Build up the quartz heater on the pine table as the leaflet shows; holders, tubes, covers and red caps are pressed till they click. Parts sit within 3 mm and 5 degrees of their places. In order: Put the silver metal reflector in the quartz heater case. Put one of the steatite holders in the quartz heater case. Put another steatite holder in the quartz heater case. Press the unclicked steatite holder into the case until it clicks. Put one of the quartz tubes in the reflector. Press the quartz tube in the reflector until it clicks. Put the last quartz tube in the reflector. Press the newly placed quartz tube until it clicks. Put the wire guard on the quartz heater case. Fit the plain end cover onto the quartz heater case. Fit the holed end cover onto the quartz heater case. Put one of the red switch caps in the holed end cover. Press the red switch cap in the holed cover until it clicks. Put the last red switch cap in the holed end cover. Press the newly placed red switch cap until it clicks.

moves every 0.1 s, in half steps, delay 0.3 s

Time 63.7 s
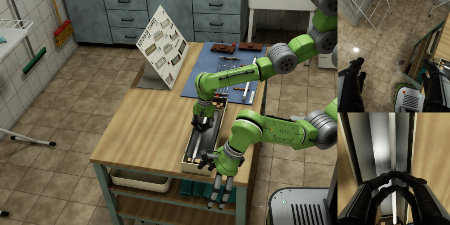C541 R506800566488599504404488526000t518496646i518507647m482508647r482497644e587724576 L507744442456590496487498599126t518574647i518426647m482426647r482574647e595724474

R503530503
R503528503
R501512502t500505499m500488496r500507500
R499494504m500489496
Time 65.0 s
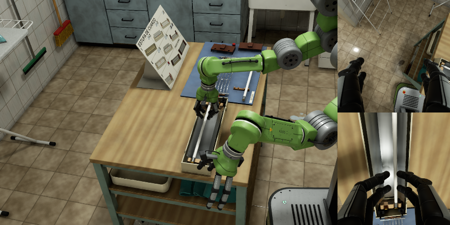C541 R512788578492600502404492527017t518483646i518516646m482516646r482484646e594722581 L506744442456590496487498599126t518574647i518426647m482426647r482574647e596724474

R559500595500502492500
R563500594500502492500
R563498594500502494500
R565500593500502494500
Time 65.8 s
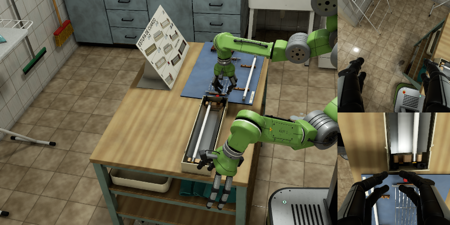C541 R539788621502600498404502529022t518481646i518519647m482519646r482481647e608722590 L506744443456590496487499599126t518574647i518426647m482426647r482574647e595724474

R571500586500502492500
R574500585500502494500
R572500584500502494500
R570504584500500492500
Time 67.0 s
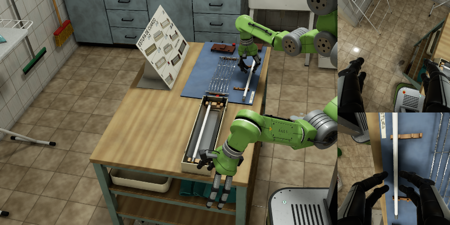C541 R572796663513599495406514530022t518481646i518519647m482519646r482481647e609724604 L506744443456590496487499599126t518574647i518426647m482426647r482574647e595724474

R501532496
R503540497
R502534501t500502500i500497500m500498500r500503500
R502524501t500504500i500495500m500496500r500505500
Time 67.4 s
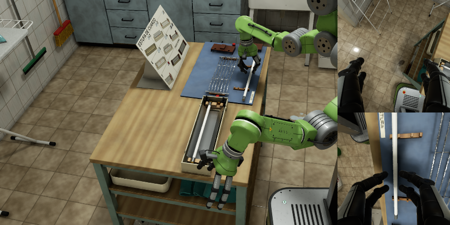C541 R572797663513599496406514530022t518481646i518519647m482519646r482481647e609725604 L506744443456590496487499599126t518574647i518426647m482426647r482574647e595724474

R502514499t500504500m500496500r500505500
Rt500504500i500495500m500496500r500505500
R501500498t500504500i500495500m500496500r500505500
Rt500504500m500496500
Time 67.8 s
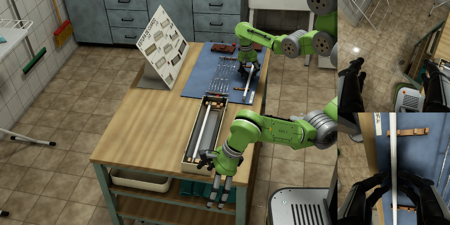C541 R572804662513599495406514530019t518482646i518517647m482518646r482483647e609727604 L506744443456590496487499599126t518574647i518426647m482426647r482574647e595724474

Rt500501499i500497498m500498499r500503498
R502500501t500503498i500492496m500493497r500508496
Rt500507497i500487494m500489495r500512494
Ri500488495
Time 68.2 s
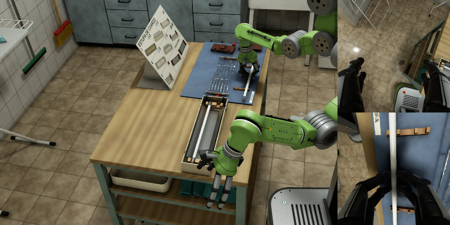C541 R572805662513599496406514530009t518488646i518513647m482513647r482488647e609728604 L506744443456590496487499599126t518574647i518426647m482426647r482574647e595724474

Rr500512495
R502494499
R502476499
R501452498
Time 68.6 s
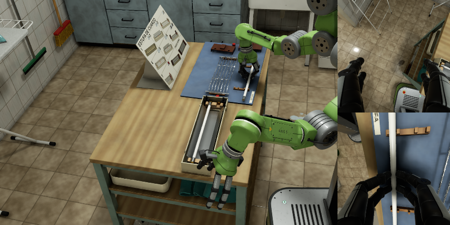C541 R572805662513599496406514530007t518489646i518511646m482511645r482489646e609728604 L506744443456590496487499599126t518574647i518426647m482426647r482574647e595724474

R498424493e502488492 Le500498500
R492406485
R474420460
R454446433
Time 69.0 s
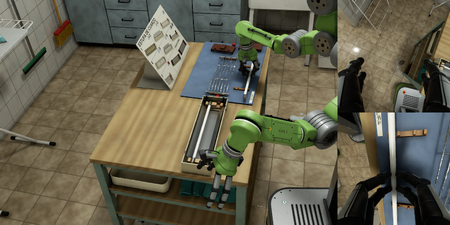C541 R572800662513599496406514530007t518489646i518511646m482512645r482489646e609726603 L506744443456590496487499599126t518574647i518426647m482426647r482574647e595724474

R442474417499500498500
R437490412
R438498408498498499500
R438500408
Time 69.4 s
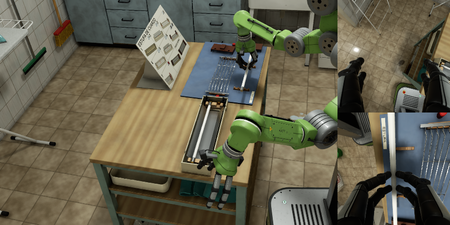C541 R566785654513599496406513530007t518488646i518511646m482512645r482489646e610722599 L506744443456590496487499599126t518574647i518426647m482426647r482574647e596724474

R439500406
R439500404
R441500405
R444500403498498501500
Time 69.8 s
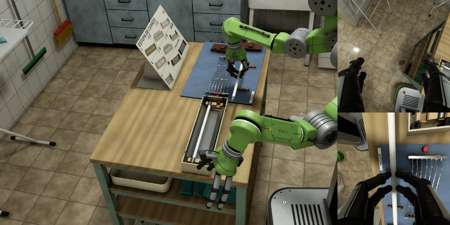C541 R551783633514599497405514529007t518488646i518511646m482512645r482489646e607719593 L506744443456590496487499599126t518574647i518426647m482426647r482574647e596724474

R444500401
R446500402
R449500401
R451498401498498501500
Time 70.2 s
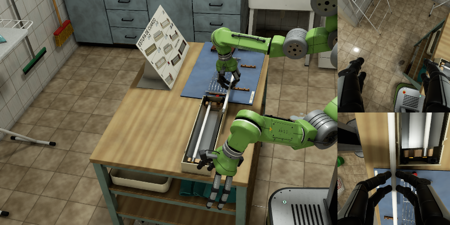C541 R540783615514599497405514529007t518488646i518511646m482512645r482489646e604718590 L506744443456590496487499599126t518574647i518426647m482426647r482574647e596724474

R453498400
R453498400
R453498400
R455502402499498502500t500507496i500490496
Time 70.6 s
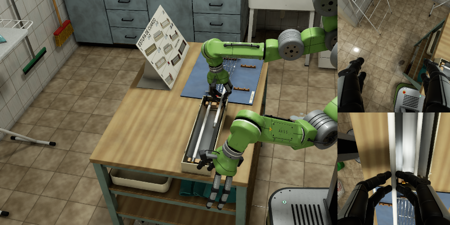C541 R528783592514599497405514527007t518488646i518511646m482512645r482489646e594715585 L506744443456590496487499599126t518574647i518426647m482426647r482574647e596724474

R461522415
R471542434
R485554465498500501500
R496552491
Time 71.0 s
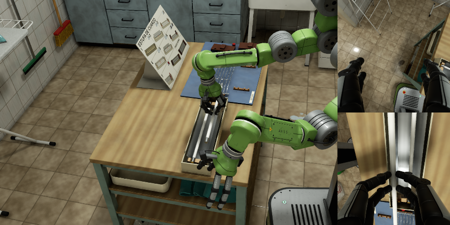C541 R519784573514599497405514527007t518489646i518511646m482512645r482489646e587713580 L506744443456590496487499599126t518574647i518426647m482426647r482574647e596724474

R504532501
R503510503
hold
hold
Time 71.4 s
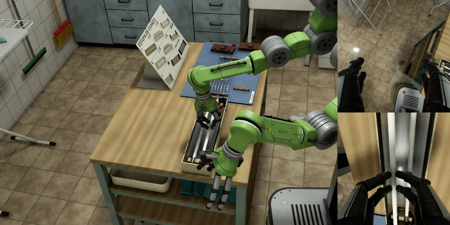C541 R515795564514599497405515526007t518489645i518511646m482512645r482489646e581716576 L506744442456590496487499599126t518574647i518426647m482426647r482574647e596724474

R499510502
R499522502500502500500
R501524502
R502518501
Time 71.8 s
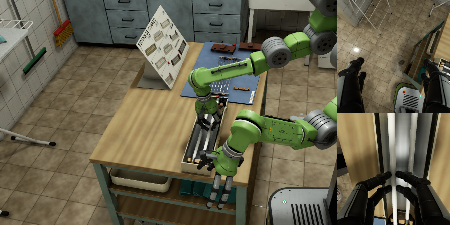C541 R515796564514599496405514526007t518489645i518511646m482512645r482489646e581717576 L506744443456590496487499599126t518574647i518426647m482426647r482574647e596724474

R502516501
R504516501
hold
hold
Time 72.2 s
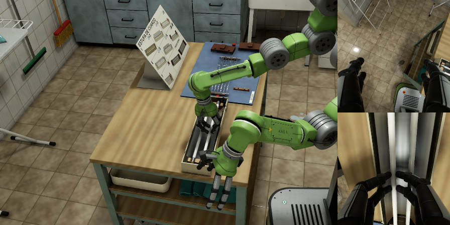C541 R514800564514599496405514527007t518489645i518511646m482512645r482489646e580718576 L506744443456590496487499599126t518574647i518426647m482426647r482574647e596724474

hold
R502500501
Rt500505498i500493497m500493497r500508497
R502498501t500502499i500497499m500497499r500503499
Rt500499500i500501500m500501500r500499500
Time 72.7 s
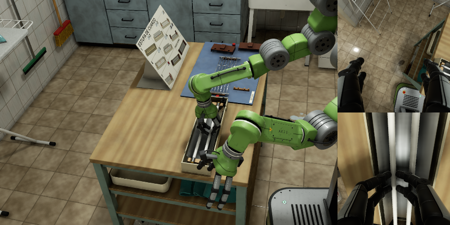C541 R515802564514599496405514527007t518489645i518511646m482512645r482489646e580719576 L506744443456590496487499599126t518574647i518426647m482426647r482574647e596724474

Rt500499500i500501500m500501500r500499500
Rt500499500i500501500m500501500r500499500
R501498502
R499496502
hold
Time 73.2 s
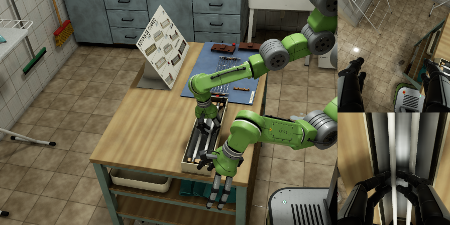C541 R514802564514599496405514527009t518487645i518513646m482513646r482487646e580719576 L506744443456590496487499599126t518574647i518426647m482426647r482574647e596724474

R502496501
R502494501
R502492501499500502500i500502500m500501500r500499500
R504490501502500507500t500499500m500502500r500498500
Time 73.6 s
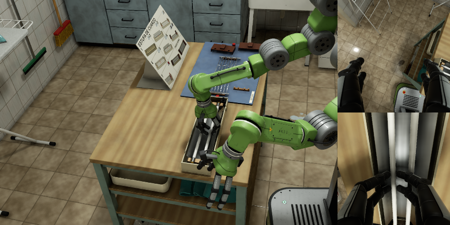C541 R514802564514599496405514527010t518487645i518513646m482513646r482487646e579719576 L506744443456590496487499599126t518574647i518426647m482426647r482574647e596724474

R506484502503498511500t500500502i500499501m500499501r500502501
R506484500501498511500t500502501i500497501m500497501r500504500
R504488499500500506500
R504492501t500505500i500495500m500495500r500506500
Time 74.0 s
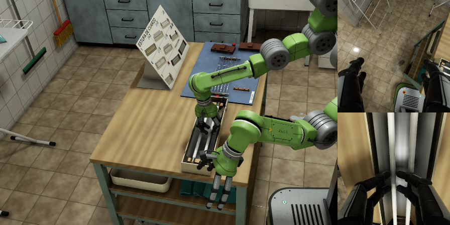C541 R514800564510599497404511527012t518486645i518514646m482514646r482486646e583719576 L506744443456590496487499599126t518574647i518426647m482426647r482574647e596724474

Rt500505500i500494500m500495500r500505500
R501500502i500494500m500495500r500505500
R502504501t500505500i500495500m500495500r500504500
R502506501t500504498i500494497m500494497r500506497
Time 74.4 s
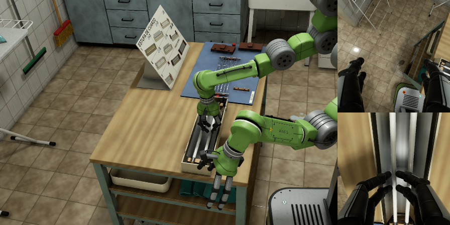C541 R515798564506600498404507527006t518489646i518511647m482511647r482490647e586719576 L506744443456590496487499599126t518574647i518426647m482426647r482574647e596724474

R502506501t500515493i500479489m500479489r500522489
R502510501t500519490i500473484m500473484r500528484
R504516501t500511495i500483492m500483492r500517492
R506524502t500503499i500494498m500494498r500506498
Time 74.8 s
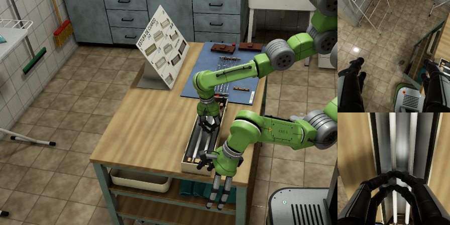C541 R515799564507600498404507527000t518493647i518507647m482507647r482494647e585720576 L506744443456590496487499599126t518574647i518426647m482426647r482574647e596724474

R506534502t501501499i500496498m500497498r500504498
hold
R508532502t500504497i500491495m500492496r500508498
Rt500505498i500490496
